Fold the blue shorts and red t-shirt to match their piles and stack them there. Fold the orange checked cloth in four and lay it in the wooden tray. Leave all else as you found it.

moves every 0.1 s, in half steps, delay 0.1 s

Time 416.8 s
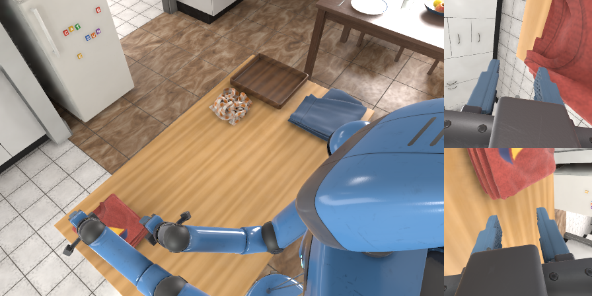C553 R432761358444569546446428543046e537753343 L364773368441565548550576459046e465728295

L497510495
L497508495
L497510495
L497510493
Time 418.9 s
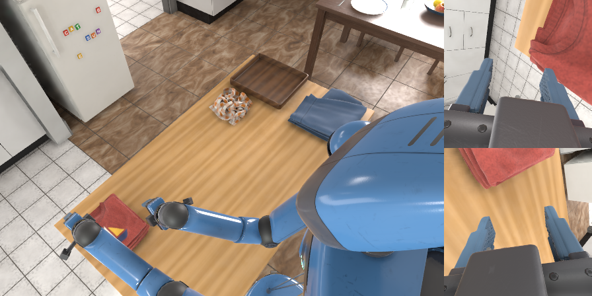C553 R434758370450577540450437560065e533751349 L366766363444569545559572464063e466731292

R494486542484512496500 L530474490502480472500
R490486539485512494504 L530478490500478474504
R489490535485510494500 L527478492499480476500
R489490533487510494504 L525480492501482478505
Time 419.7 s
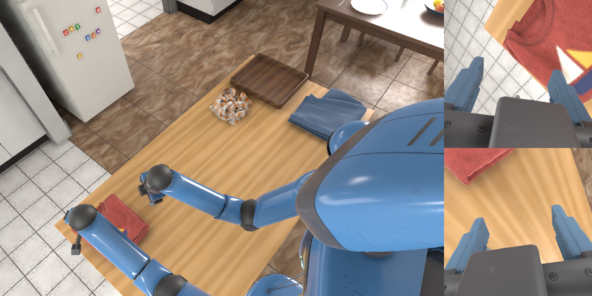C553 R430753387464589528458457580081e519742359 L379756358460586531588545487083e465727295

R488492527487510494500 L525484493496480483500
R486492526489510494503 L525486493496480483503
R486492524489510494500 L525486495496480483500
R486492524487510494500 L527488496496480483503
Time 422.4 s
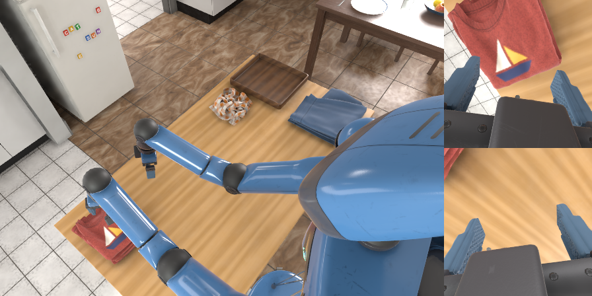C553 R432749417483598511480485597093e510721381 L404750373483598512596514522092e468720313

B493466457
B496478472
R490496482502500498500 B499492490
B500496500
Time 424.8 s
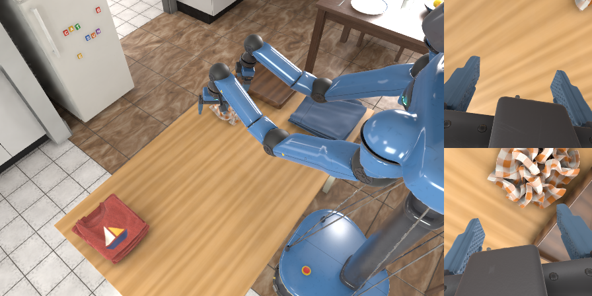C553 R518749522483598512489486598093e592721477 L486750480483598513598515513092e543720414

B500459501
B500464501
B500469501
B500476500
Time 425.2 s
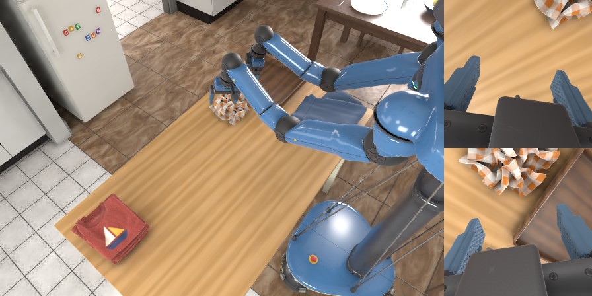C553 R529749535483598512489486598093e604721492 L497750494483598513598515513092e555720429

B500483500
B500490500
hold
hold
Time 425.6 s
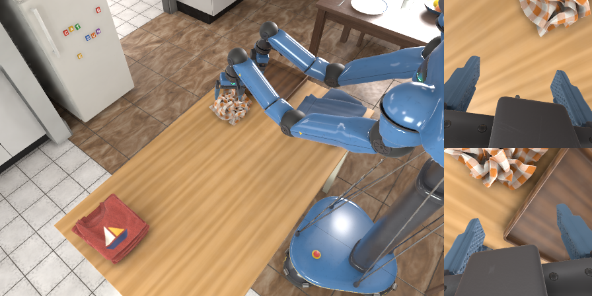C553 R533749541483598512489486598093e609721498 L501750499483598513598515513092e560720435

hold
hold
hold
L504500503
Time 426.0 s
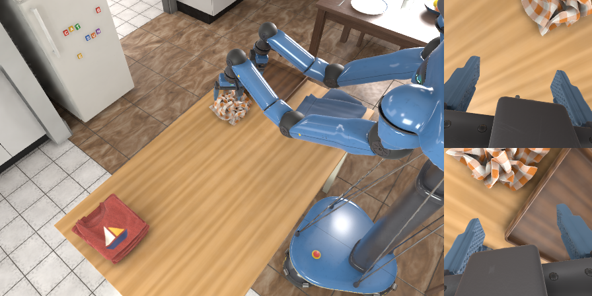C553 R532749540483598512489486598093e608721498 L500750498484598513598515513092e560720435

R502506500504496503500 L504506503501504504500
R502514498507490505497 L506514503503510508500
R503522496511484506500 L507522505505516511500
R503530496513480508500 L511528508506520515496
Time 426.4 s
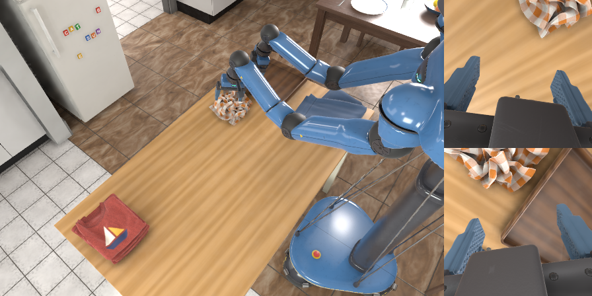C553 R533752540480597515484482597093e610723497 L501752499480597515598519508092e561723434

R505534497515480508500 L515532510506522517500
R507532497517480508495 L514532512504522517493
R504532499517480508500 L512532512503522519500
R504534499517480508497 L513532510503522519493
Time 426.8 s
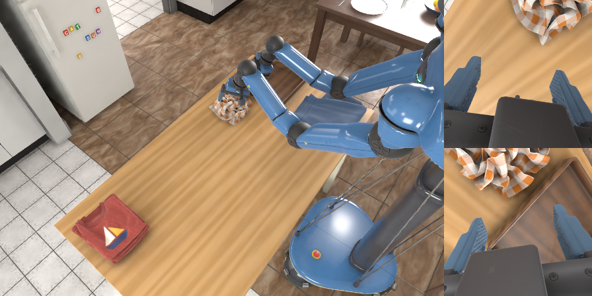C553 R534759539471593523470469590085e616732493 L504759502471593523595531493085e567731430

R505532497517480508500 L513532508503520519500
R505532497517480507497 L513532510503520519497
R504532499517482507500 L513532510501520520500
R504532499519482507500 L513530510501520520500
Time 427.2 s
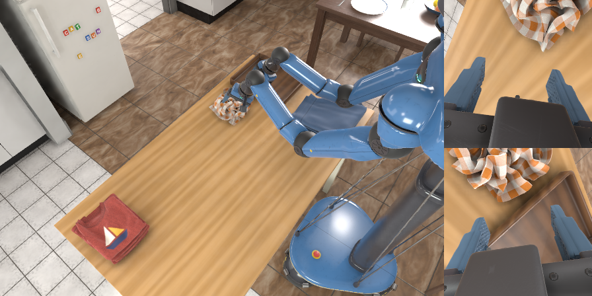C553 R534767539462588530459456580079e624740489 L507767504462588530587545479079e574738426

R505532497519482507500 L513532510501520520500
R505534497520482505495 L513532510501518520495
R503532496521482505500 L513532510501518520500
R505532497521484505497 L513532510501518522497
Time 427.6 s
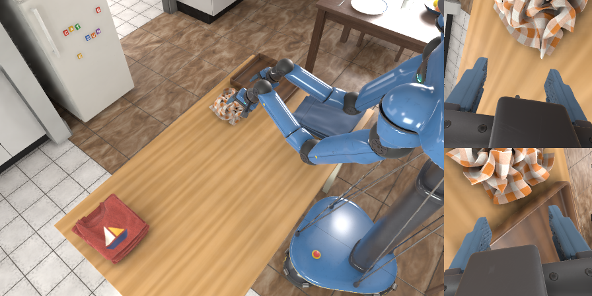C553 R535774538454581537451442565074e631746484 L510774506454581537575558467074e580744421

R504532499521484505500 L513532510499518522500
R504530499520484505500 L513530510499516520500
R504526499516488502500 L511524508499514518500
R502518498512492502500 L507518505498510514500
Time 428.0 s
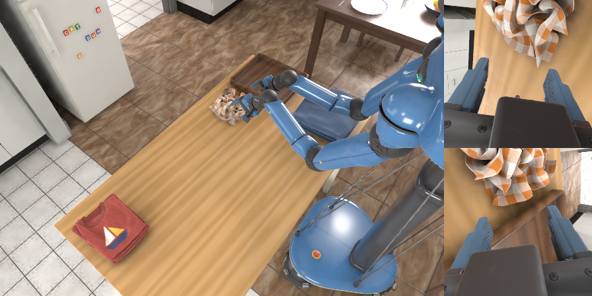C553 R536781538447573543446432549071e639751480 L512781509447573543559568458071e585748417

R500510498506496501500 L504510503499504506500
R500502500502498500500
R500498500
hold
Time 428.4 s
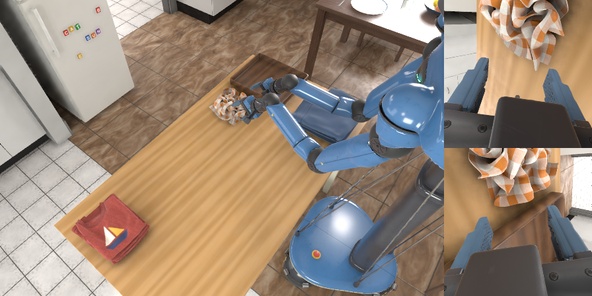C553 R536783538445571544445429544071e641752479 L513783509445571544555571455071e587749415

R500500500
R496504499500498500500 L496504499500502500500
R488506500500496500500 L492510501500506500500
R482510499500492500500 L488514502500508500500
R476514499500490500500 L485518504502510500500
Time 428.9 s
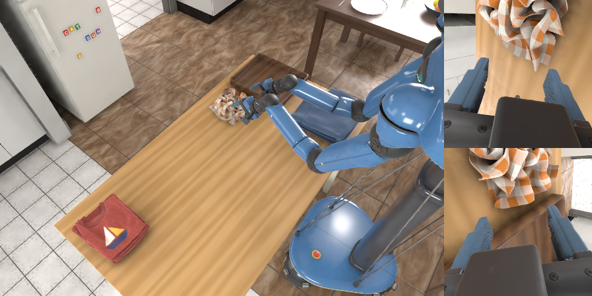C553 R535784538444571543444429544071e640751480 L512784509446571545554571454071e586749415

R476518501500490500500 L487520506502510500500
R476516501500492500500 L487518506500508500500
R477516503500492500500 L487518506500508500500
R477516503500492500500 L491518509500508500500
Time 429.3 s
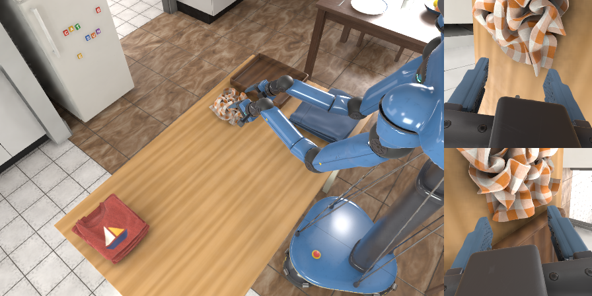C553 R529787538441571539441430540071e636749481 L509788511449571549551571451071e584748415

R477516503500494500500 L492516511500506500500
R477516505500494500500 L490514511500506500500
R477516505500494502500 L492514513500506500500
R479518505500494500500 L492516513500506500500
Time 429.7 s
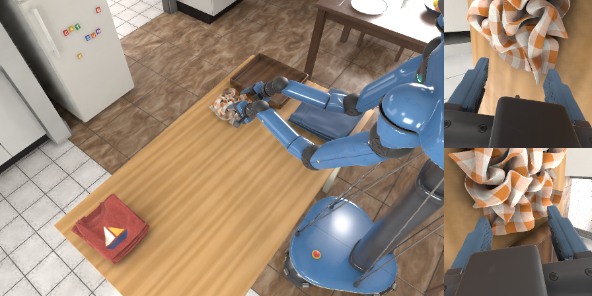C553 R524791539439571536439430536071e632747484 L507792513452571552548571448071e581747417

R481518507 L492514513
R483518508 L492514511
R487514506 L493512509
R491510505 L495508505
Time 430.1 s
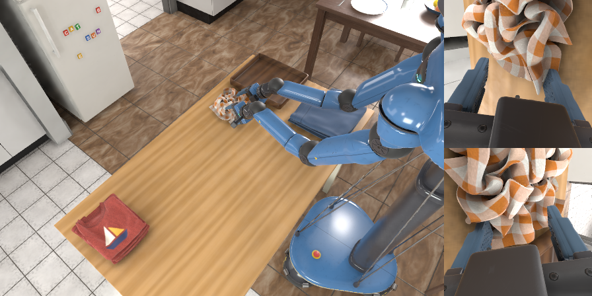C553 R520796541439571534438430535071e627743486 L505796516453571553546571447071e579744420

R496506501 L498504502
hold
hold
hold
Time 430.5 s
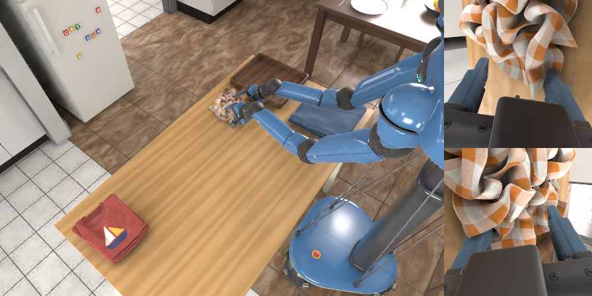C553 R518797541439571534438430535071e626742487 L504797517453571553546571447071e578743421

hold
R500504500 L500502500
R500506500 L500504500
R500508500 L500504500
R500510500
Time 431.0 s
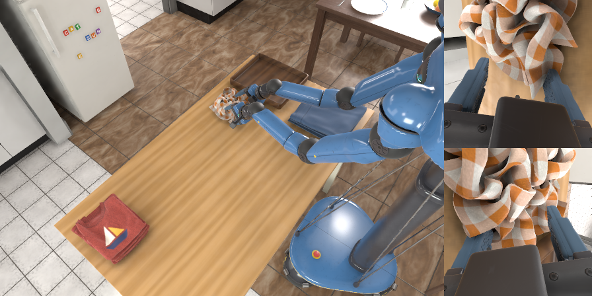C553 R518797541438571535438429535071e625741487 L504797517453570553546571447071e578743422

L500506500
hold
R507512497 L503506492
R513512492 L506508485
R522512485 L510508475
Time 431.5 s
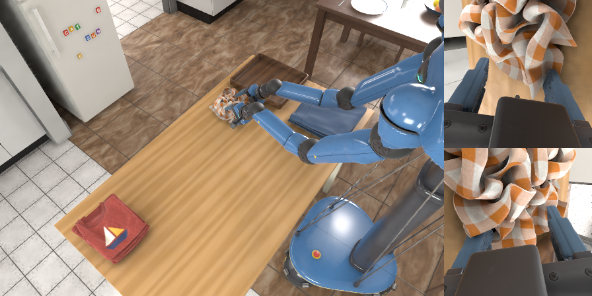C553 R519797541438571535438429534070e626742487 L504797516453570554546571447071e578743421

R531512482 L513508465
R531512480 L514508462
R529512480 L511508463
R529512480 L509508465
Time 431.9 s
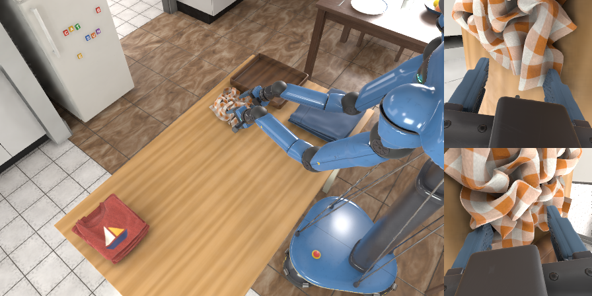C553 R524797538438570535439429534070e632747484 L507797510453570554546571447071e582748415

R529514480 L507510463
R527514480 L507510463
R527512480 L508510461
R527512482 L506510460
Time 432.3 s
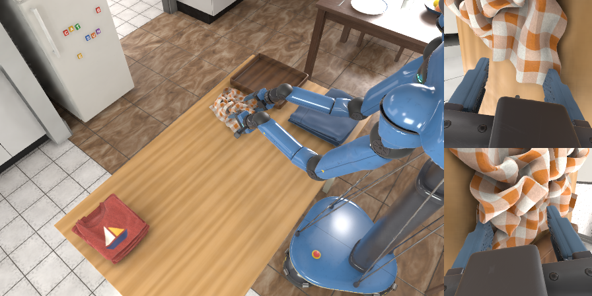C553 R529797533438570535439429534070e638751480 L509797502453570554546571447070e586752408

R525512481 L505510462
R523512479 L505510462
R525512479 L504510460
R525512479 L504510460
